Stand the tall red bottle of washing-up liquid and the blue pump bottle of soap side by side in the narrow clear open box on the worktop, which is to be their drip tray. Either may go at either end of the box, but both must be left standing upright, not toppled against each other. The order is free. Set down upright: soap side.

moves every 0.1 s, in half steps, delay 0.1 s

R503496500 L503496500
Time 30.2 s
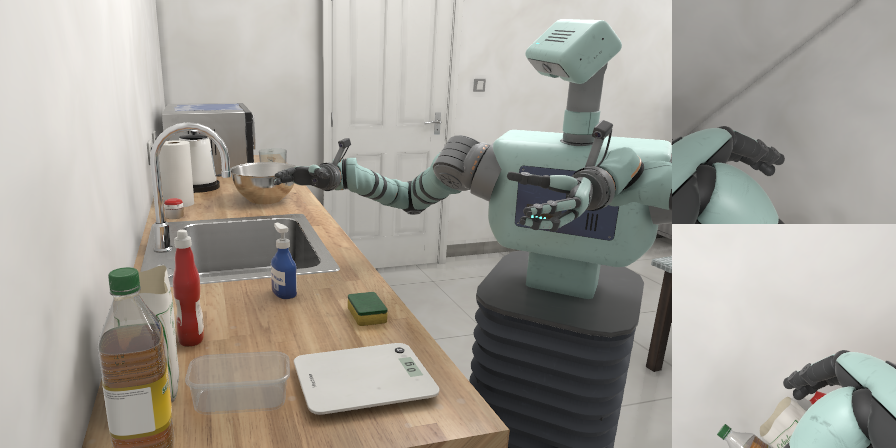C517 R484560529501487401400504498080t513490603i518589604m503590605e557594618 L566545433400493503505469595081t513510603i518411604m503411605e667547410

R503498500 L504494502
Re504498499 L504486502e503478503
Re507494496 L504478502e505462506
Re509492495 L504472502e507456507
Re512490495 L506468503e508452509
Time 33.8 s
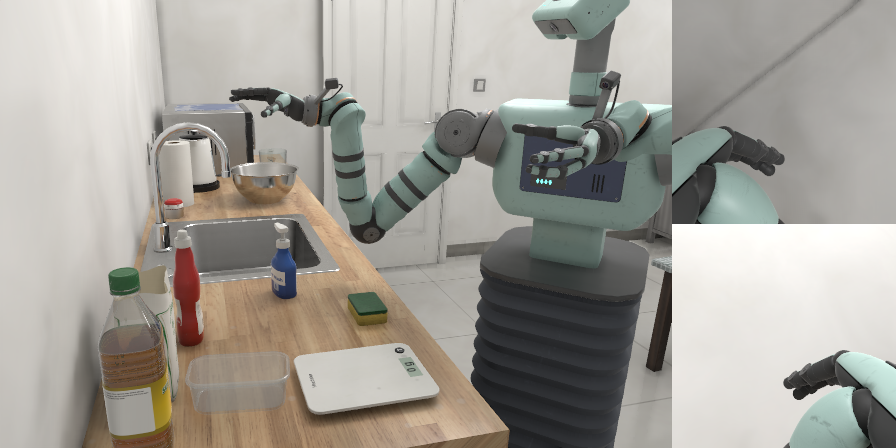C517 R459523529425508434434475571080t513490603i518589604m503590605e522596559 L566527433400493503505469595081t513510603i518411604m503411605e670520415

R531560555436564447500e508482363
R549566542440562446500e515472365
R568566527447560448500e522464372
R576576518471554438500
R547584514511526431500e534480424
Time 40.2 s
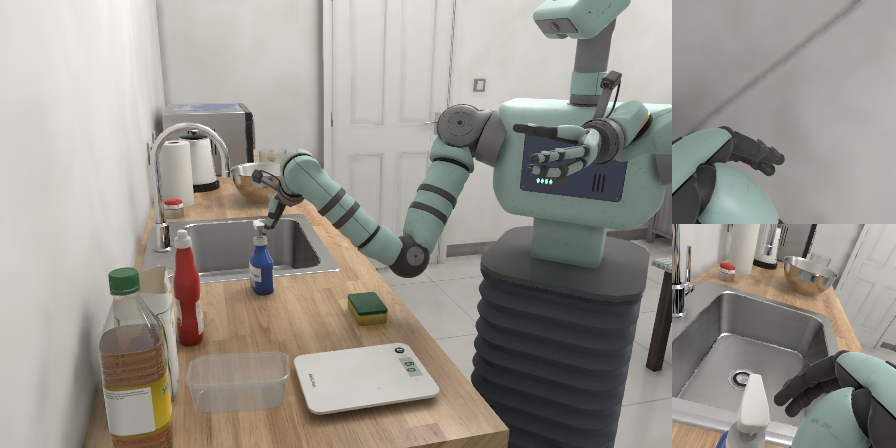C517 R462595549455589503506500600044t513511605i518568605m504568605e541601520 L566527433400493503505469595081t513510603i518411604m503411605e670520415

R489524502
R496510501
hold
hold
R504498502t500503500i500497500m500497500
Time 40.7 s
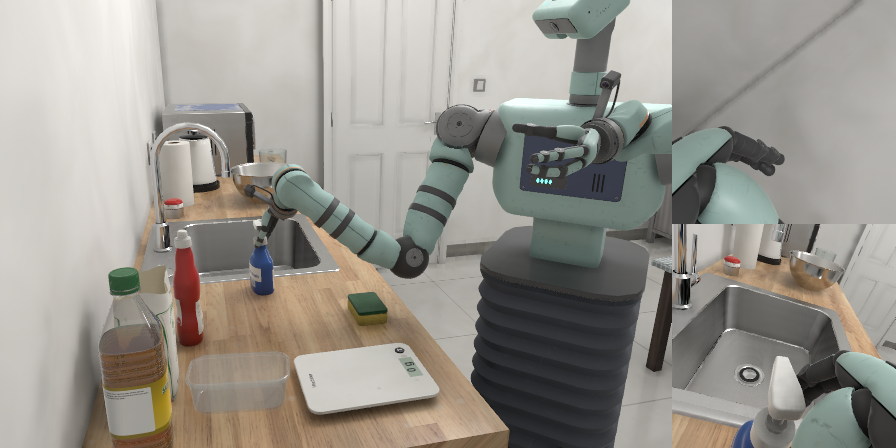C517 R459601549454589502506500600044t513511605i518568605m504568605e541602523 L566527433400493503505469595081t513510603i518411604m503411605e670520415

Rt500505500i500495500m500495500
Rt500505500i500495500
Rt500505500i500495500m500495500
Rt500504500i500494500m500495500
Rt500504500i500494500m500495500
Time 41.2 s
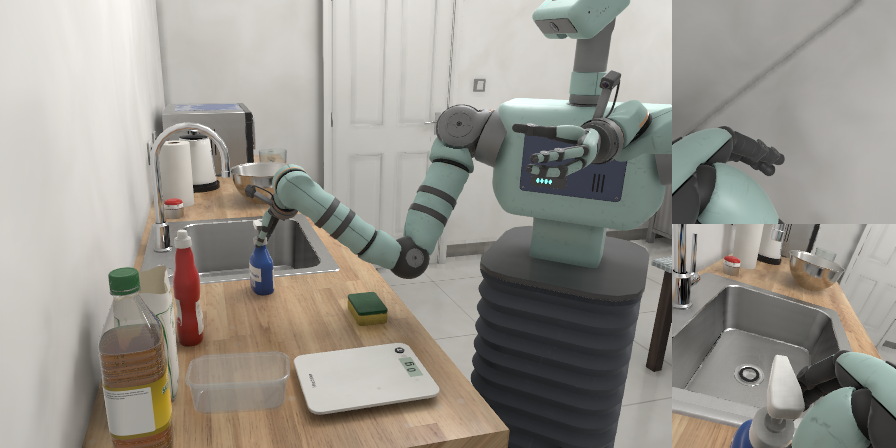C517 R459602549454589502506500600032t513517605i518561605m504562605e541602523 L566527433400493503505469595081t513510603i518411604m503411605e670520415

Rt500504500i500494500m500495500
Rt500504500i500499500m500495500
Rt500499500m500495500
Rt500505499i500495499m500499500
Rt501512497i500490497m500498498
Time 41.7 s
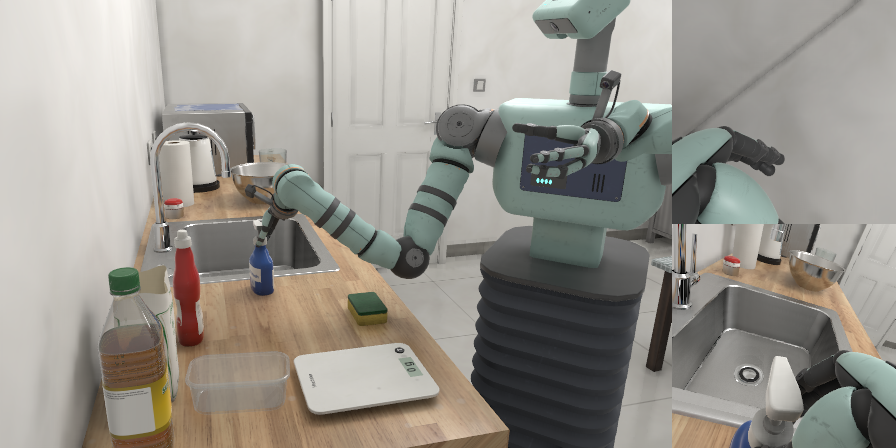C517 R459601549454589502506500600027t513518605i518558606m504557606e541602523 L566527433400493503505469595081t513510603i518411604m503411605e670520415

Rt501515496i500490497
Rm500497499
Rt501514497i499490498m500496499
hold
Rt501514497
Rt501515496
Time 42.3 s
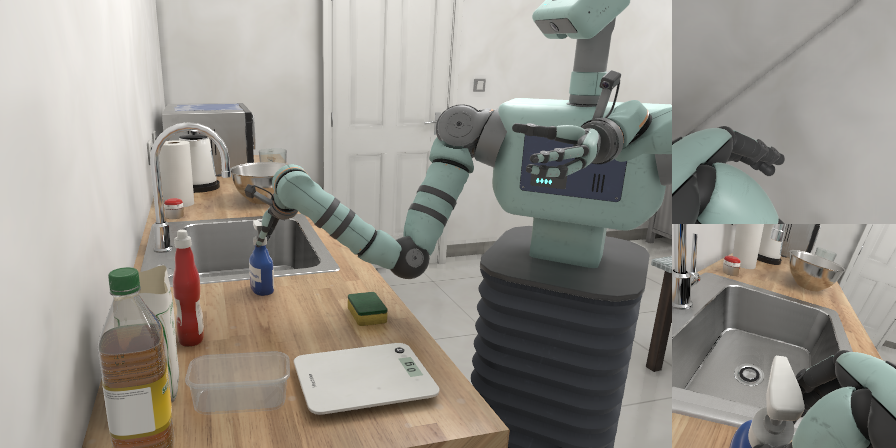C517 R459602549454589502506500600024t513520604i518557606m503557605e541602523 L566527433400493503505469595081t513510603i518411604m503411605e670520415

R503496500i499489497
R503486500t501516496e494500503
R504472499m500496499
R505458490500498500500t502517495i500488496m500495498
R505446476t503518495i500487496
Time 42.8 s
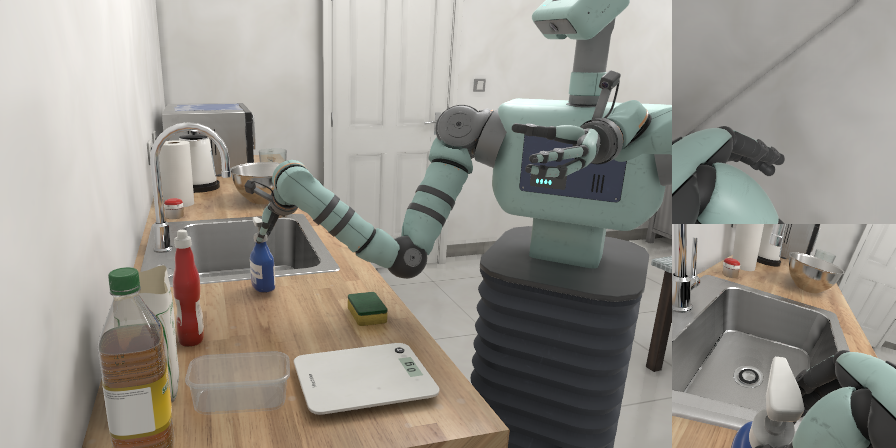C517 R459598548455589502506500600024t512520604i517557606m503557605e540602522 L566527433400493503505469595081t513510603i518411604m503411605e670520415

R509440459501494501500
R511442444501490501500
R512452427500486500500
R514462414500482500500e512480462
R515474406499480501500e519486467
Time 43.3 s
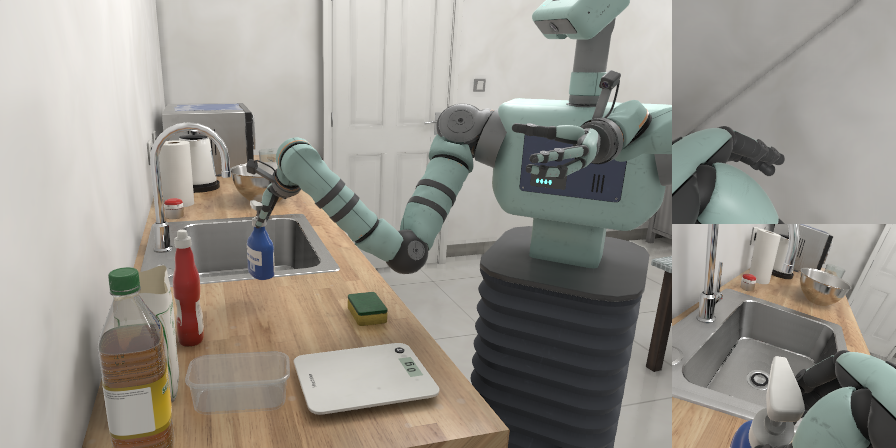C517 R461585533454589499496500600024t512520604i518556606m503557605e538595513 L566527433400493503505469595081t513510603i518411604m503411605e670520415

R513484402497478500500e524486467
R515488400499474499500
R515490400500472500500
R515490403499474501500
R513490402499474501500
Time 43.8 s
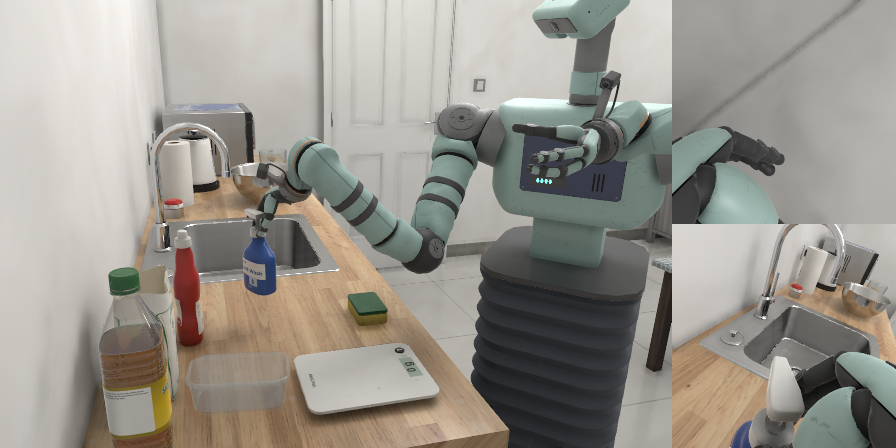C517 R464582504456589488473500596024t512520604i518556606m503557605e545591504 L566527433400493503505469595081t513510603i518411604m503411605e670520415

R513490402500472500500e509486481
R515490400500472500500e498490489
R513492402497474500500e498486486
R512494403497476500500e501478480
R513496402499480499500e501472477
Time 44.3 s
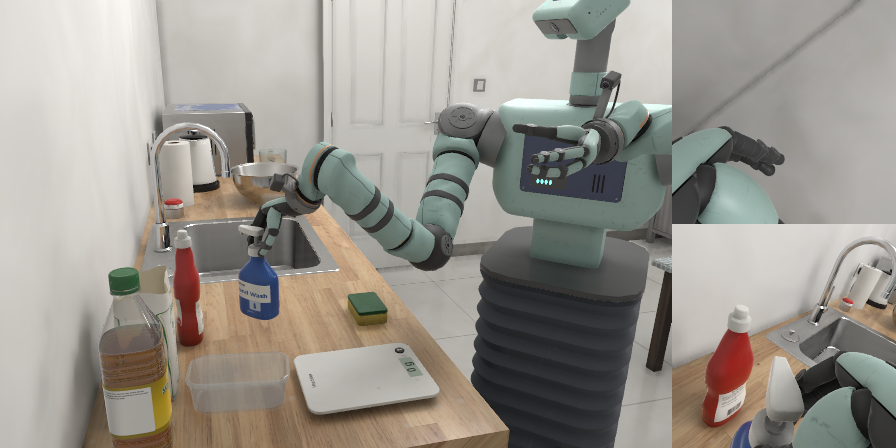C517 R467581475460589477450500587024t512520604i518556606m503556605e547587498 L566527433400493503505469595081t513510603i518411604m503411605e670520415

R513498402500482500500
R512500411499486501500
R510502421497490500500
R509502435497494500500
R507502454497496500500
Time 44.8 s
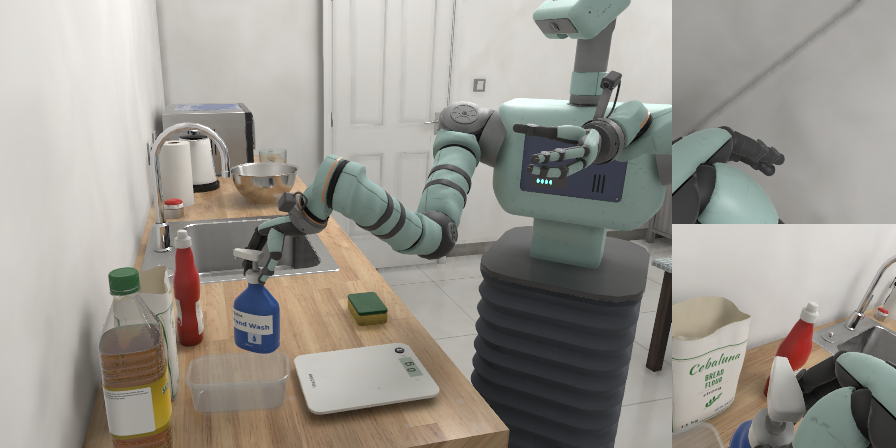C517 R470582450464589473439500579024t512520604i518556606m503556605e547579492 L566527433400493503505468595081t513510603i518411604m503411605e670520415

R504500472
R502500485
R503498494
hold
hold
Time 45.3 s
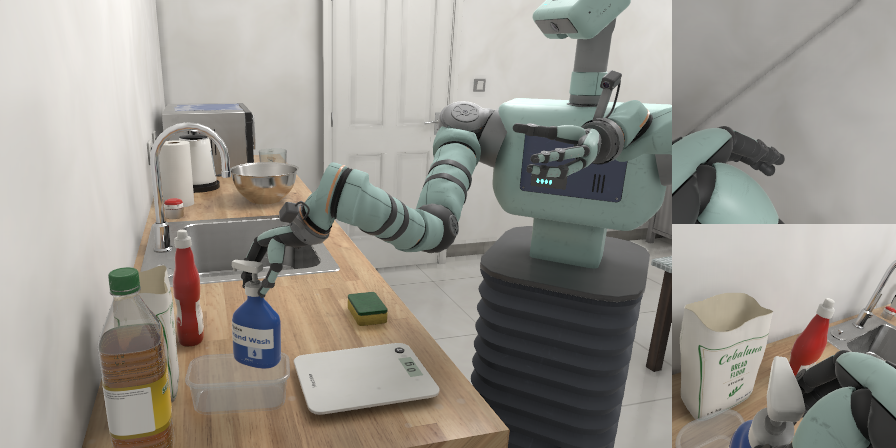C517 R471583443464589471438500579024t512520604i518556606m503556605e547574489 L566527433400493503505469595081t513510603i518411604m503411605e670520415

hold
hold
Rt504519495
R500494506
hold
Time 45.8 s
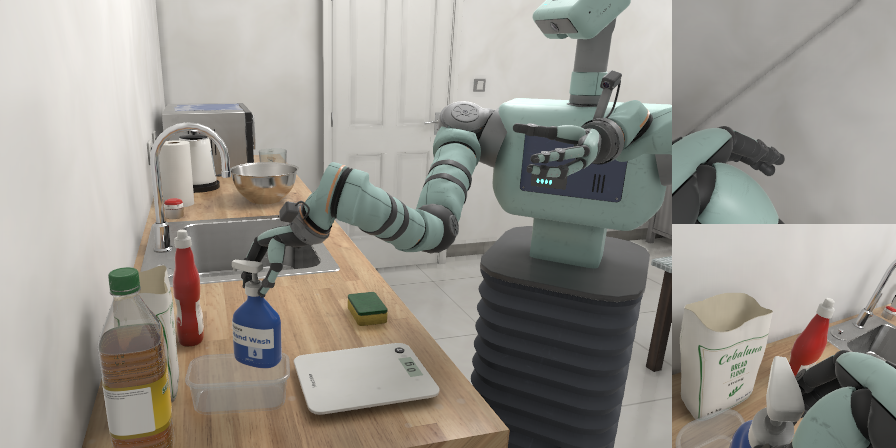C517 R471583443464589471438501579024t513520604i518556606m503556605e547575489 L566527433400493503505469595081t513510603i518411604m503411605e670520415

hold
hold
R501506501
R501516501
R503522503
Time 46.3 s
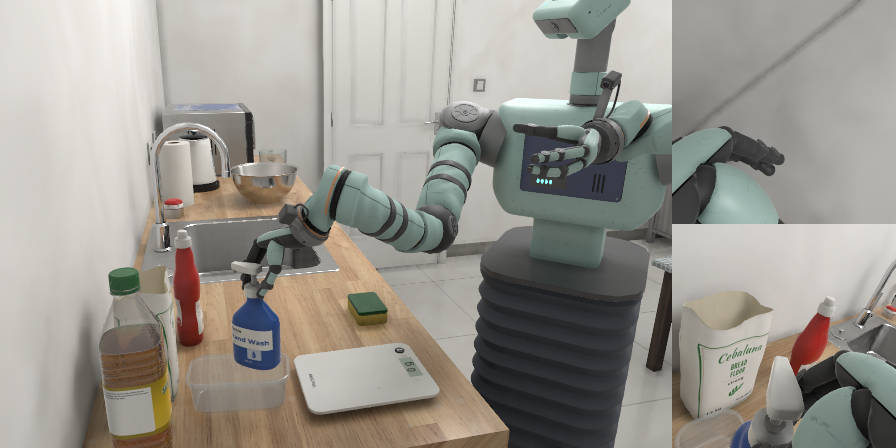C517 R471585443464589471438501579024t513520604i518556606m503556604e547575490 L566527433400493503505469595081t513510603i518411604m503411605e670520415

R503528503
R503532503
R504532504
R504528504
R504524504
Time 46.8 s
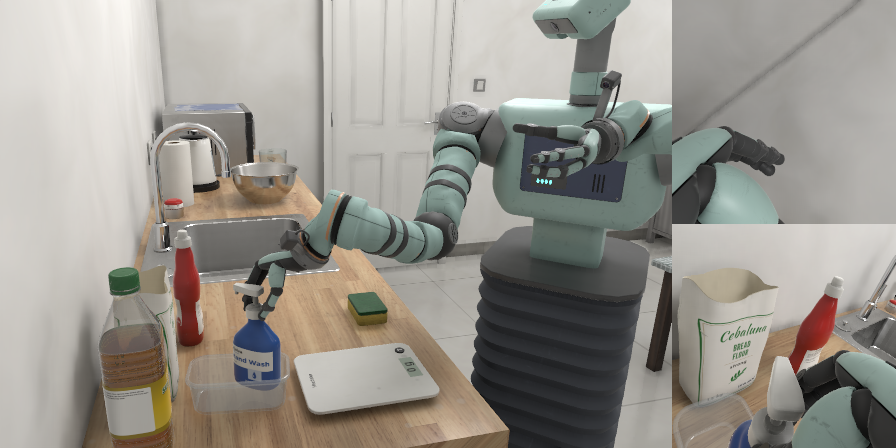C517 R471594444464589471438501579024t513520604i518556606m503556604e547579492 L566527433400493503505469595081t513510603i518411604m503411605e670520415

R504520504
R503516503t502518495i499487496m501496499
R503510503
R503506503
R503502503
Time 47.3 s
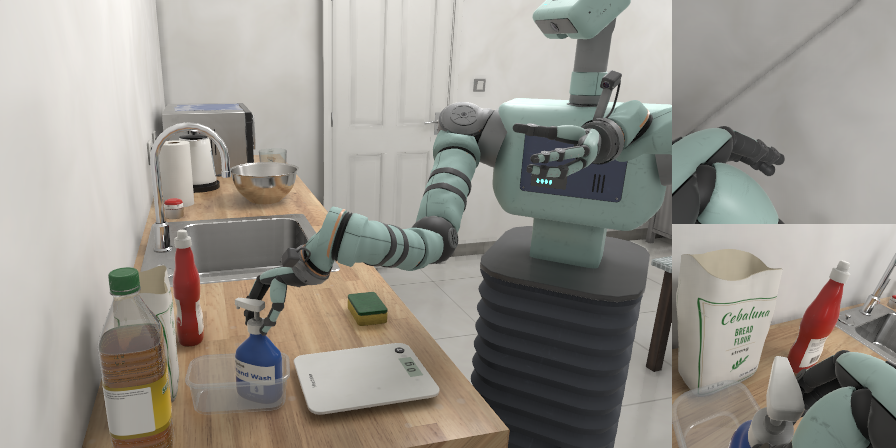C517 R471600444464589471438501579024t513520604i518556606m504557605e548582493 L566527433400493503505469595081t513510603i518411604m503411605e670520415

R503498503
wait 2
R501500501t501514496i499490497m500497499
Rt500505499i500496499m500499500
Rt500499500i500501500m500501500
Rt500499500i500501500m500501500
Rt500498500i500502500m500502500
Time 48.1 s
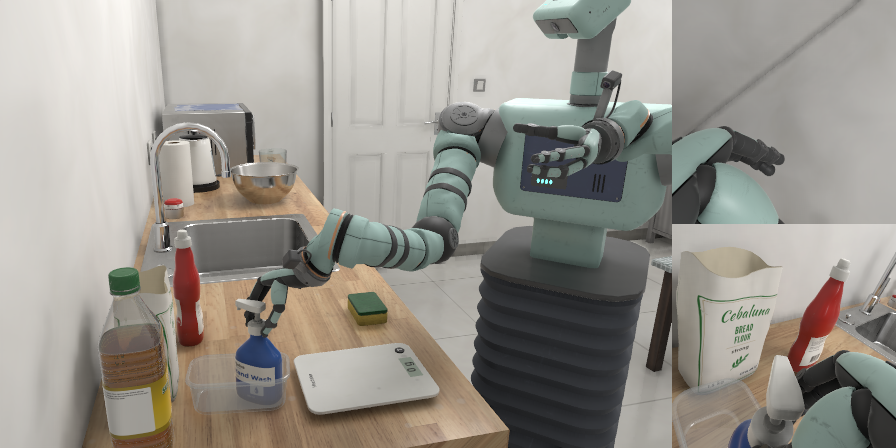C517 R472601444464589471438501579027t514518605i518558606m504557605e548582494 L566527433400493503505469595081t513510603i518411604m503411605e670520415

Rt500498500i500502500m500503500
Rt500495500i500507500m500506500
Rm500506500
Rt499497500
Ri499501499
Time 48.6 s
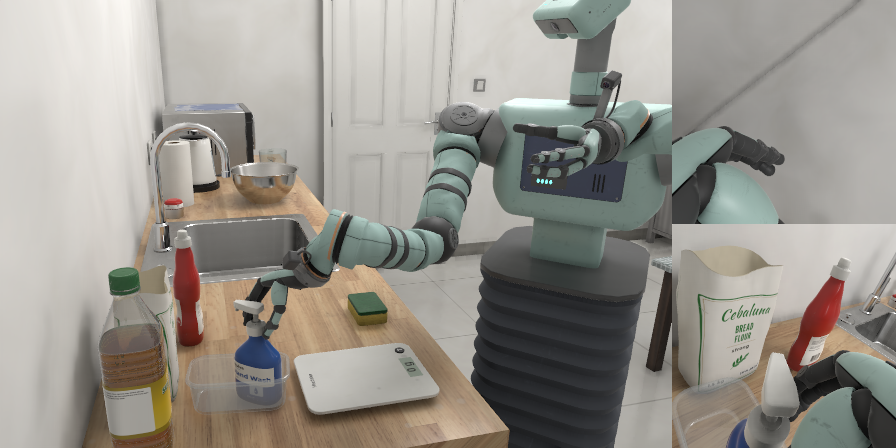C517 R472601444464589471438501579038t513514605i518565606m504564605e548582494 L566527433400493503505469595081t513510603i518411604m503411605e670520415

hold
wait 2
R509476510t500498500i500503500m500503500e493502504
R516452518e497504506
R519436526500502500500t500498500e499502501
R514426536e497500500
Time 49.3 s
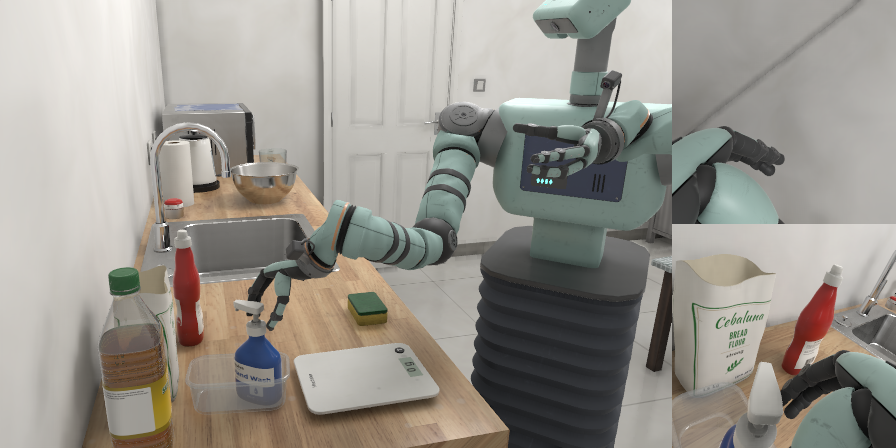C517 R473596445464589471438501579042t513512605i518567605m504567605e548583495 L566527433400493503505468595081t513510603i518411604m503411605e670520415

R495430551501502501500e489498502
R471436561500502503500e477496507
R457446566e467494511
R451454568500504503500e460492515
R444460569
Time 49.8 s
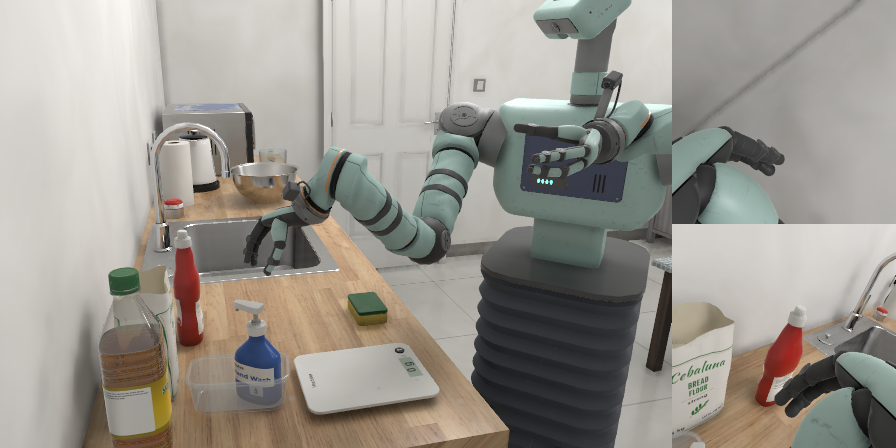C517 R469579459463588471439500579044t513511605i518568605m504568605e544583496 L567527433400493503505469595081t513510603i518411604m503411605e670520415

R443464571500504503500
R443472571
R440478571497504503500
R438484569
R438488569500502503500
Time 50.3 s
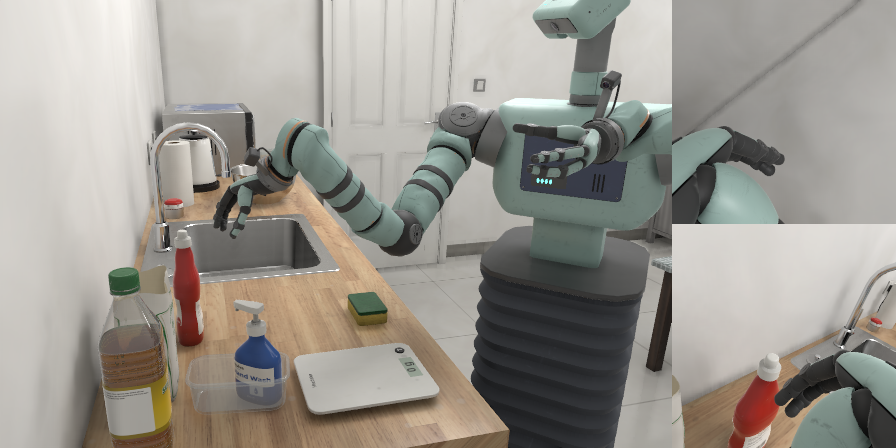C517 R453570478460587472442500582044t513511605i518568605m504568605e532581503 L566527433400493503505469595081t513510603i518411604m503411605e670520415

R443494565500502503500
R451500556500502503500
R461508541
R475512526
R489508512e489504518
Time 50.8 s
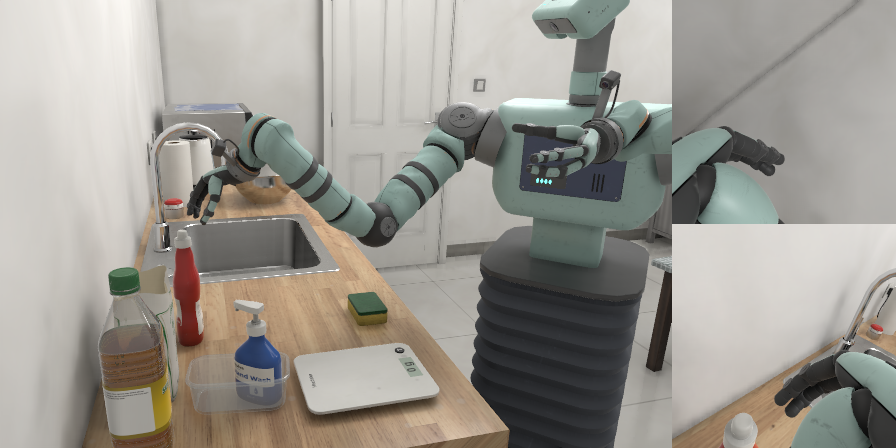C517 R437571494458587472443500583044t513511605i518568605m504568605e522580512 L566527433400493503505469595081t513510603i518411604m503411605e670520415

hold
hold
hold
hold
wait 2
R504496499
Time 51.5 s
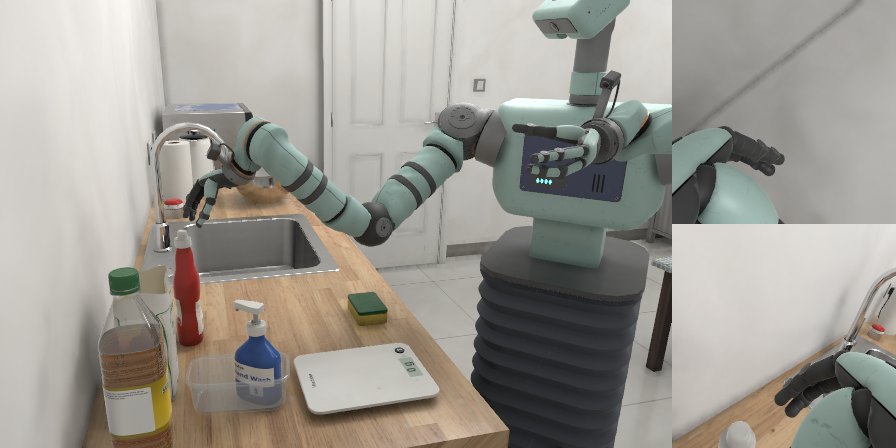C517 R435572496458586472444499583044t513511605i518568605m504568605e520581514 L566527433400493503505469595081t513510603i518411604m503411605e670520415

hold
hold
hold
R494514497
R488530492499500499500
R486534491
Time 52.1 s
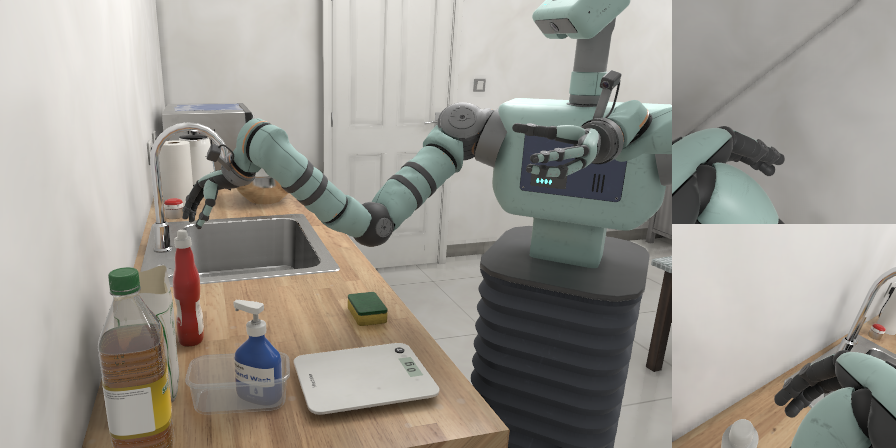C517 R435574495458586472444499583044t513511605i518568605m504568605e521581515 L566527433400493503505469595081t513510603i518411604m503411605e670520415

R486534491
R489526491
R495518494499500501500
R499508499
hold
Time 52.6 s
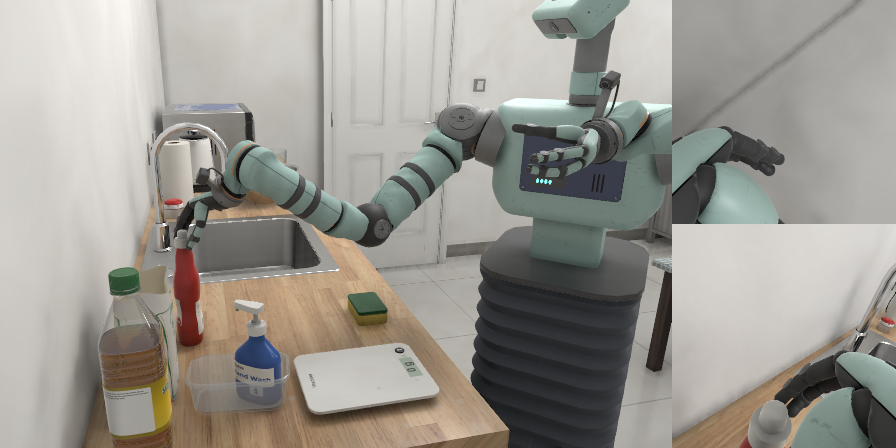C517 R431583492459586472444500583044t513511605i518568605m504568605e520582517 L566527433400493503505469595081t513510603i518411604m503411605e670520415

hold
Rt500503500i500497500m500498500
Rt500506500i500495500m500495500
hold
Rt500505500i500495500m500495500
Rt500504500i500496500m500495500
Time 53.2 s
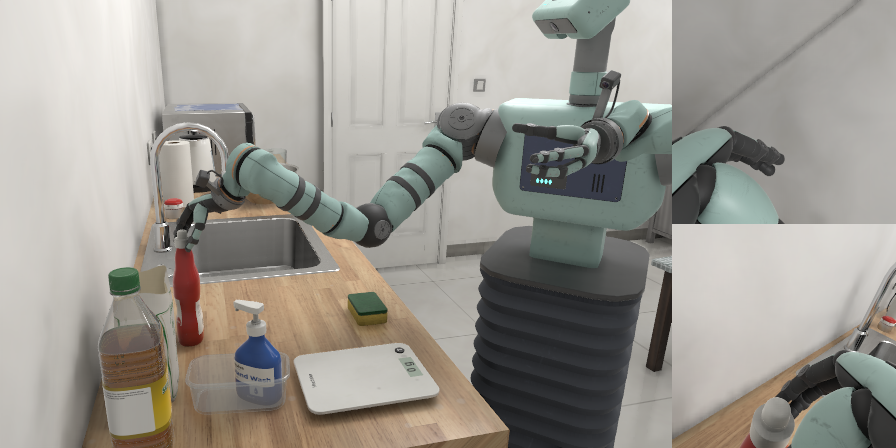C517 R431583492458586471444500583036t513515605i518564605m504564605e520582517 L566527433400493503505469595081t513510603i518411604m503411605e670520415

Rt500504500i500496500m500496500
Rt500504500i500496500m500496500
Rt500505500i500496500m500496500
Rt500500499i500501500m500496500
Rt500505499i500498500m500499500
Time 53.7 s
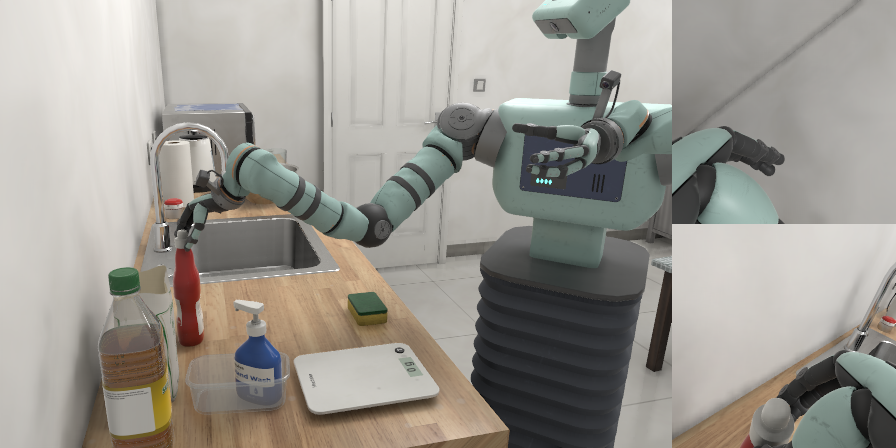C517 R431583492458586471444500583026t513519605i518559605m504558605e520582517 L566527433400493503505469595081t513510603i518411604m503411605e670520415

Rt501514497i500493499m500497499
Rt502518495i500489497m500496498
Rm500495498
Rt501517495i499489497m500494498
hold
Rt501517495i499488497
Rt502518495
hold
Rt502519495i500487497m500494498
hold
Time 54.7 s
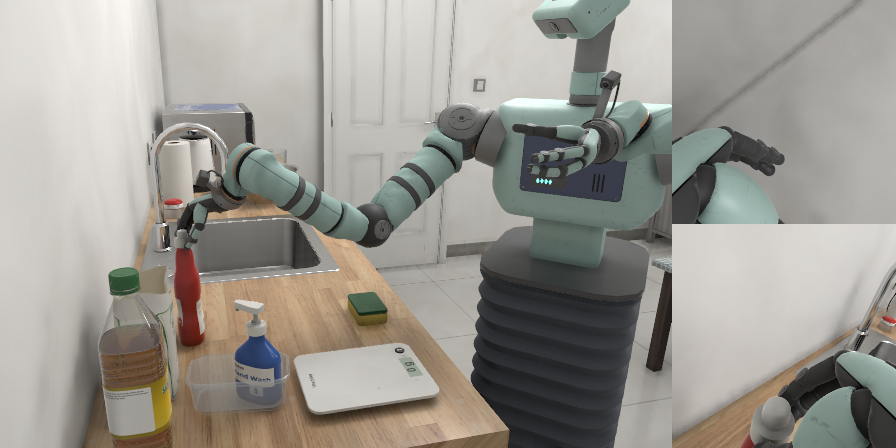C517 R431583492458586471444500583023t513521604i518558605m503557605e520582517 L566527433400493503505469595081t513510603i518411604m503411605e670520415

Rt502520494i499487496
Ri499486496m501493498
Rt502521494
R501496501t502521493
Rt502522493
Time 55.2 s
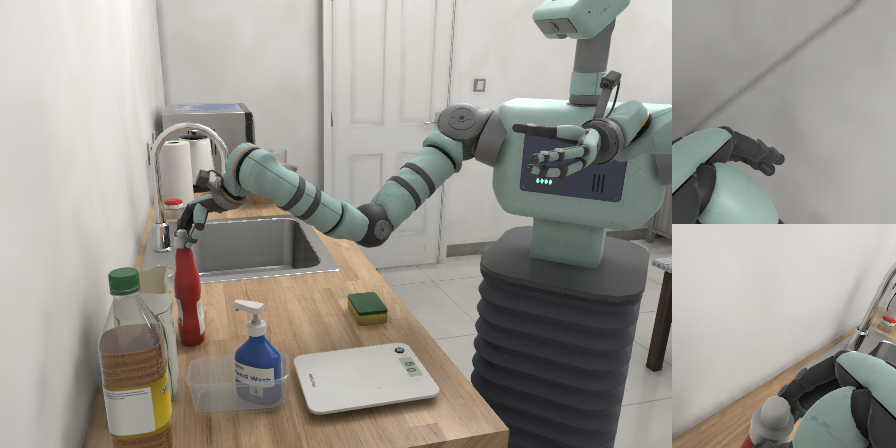C517 R431583492458586471444500583023t513521604i518558605m503556605e520582517 L566527433400493503505469595081t513510603i518411604m503411605e670520415

Rm500493497
Ri499485495
Rt503523492
hold
R501490501
R501480501
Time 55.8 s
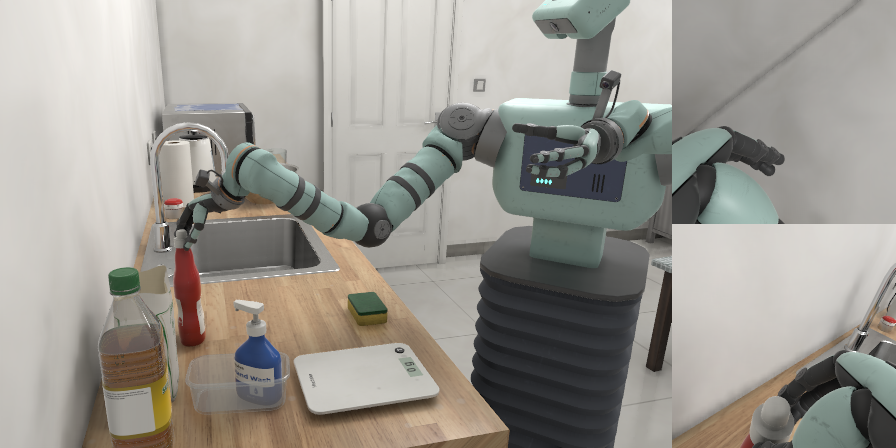C517 R431583492459586471444500583023t513522604i518558605m503556605e520582517 L566527433400493503505469595081t513510603i518411604m503411605e670520415

R504466499500498500500
R510452493500494500500
R519440485500488500500e492480488
R524434476500482503500
R524440467500478503500
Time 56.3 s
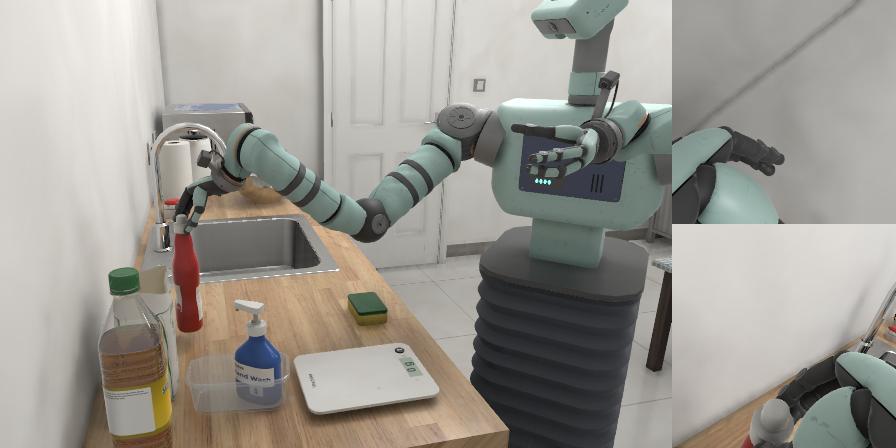C517 R432573489461586469438501578023t512522604i518558605m503557605e519578514 L566527433400493503505469595081t513510603i518411604m503411605e670520415

R528450456500472500500
R531464451500468500500
R532474446500468500500
R531480445500466500500
R528482445500466500500
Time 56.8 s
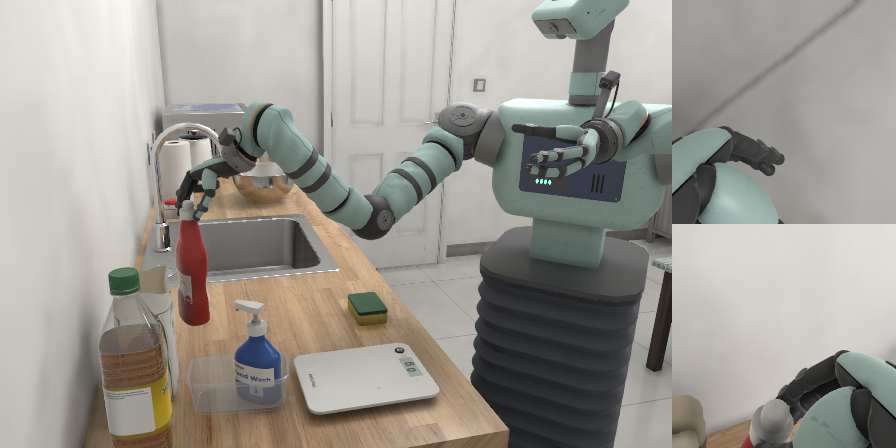C517 R440564475471587459418500558023t512522604i518558605m503557605e520575509 L566527433400493503505469595081t513510603i518411604m503411605e670520415

R526484442499466501500
R526488439497466500500e497490497
R526490439499468499500
R527492438500470500500
R529494436499472501500
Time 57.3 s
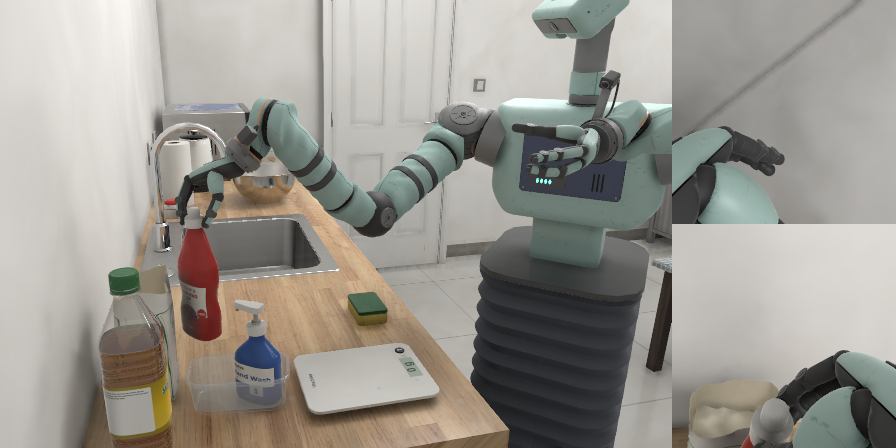C517 R446562458486587452404501529023t512522604i518558605m503557605e521573507 L566527433400493503505469595081t513510603i518411604m503411605e670520415

R530498441499478501500
R529502452500484500500
R529502463500490500500
R523500474499494501500
R516498485
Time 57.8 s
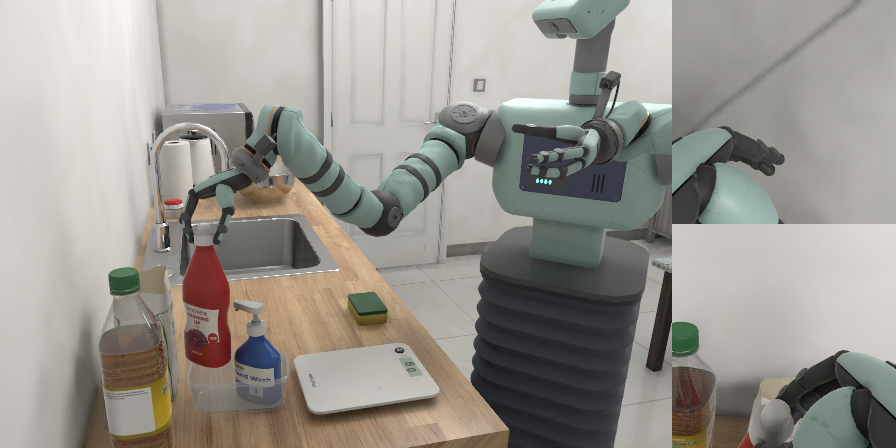C517 R453564443494587450401500513023t512522604i518558605m503557605e523571503 L566527433400493503505468595081t513510603i518411604m503411605e670520415

R512498495
hold
hold
hold
hold
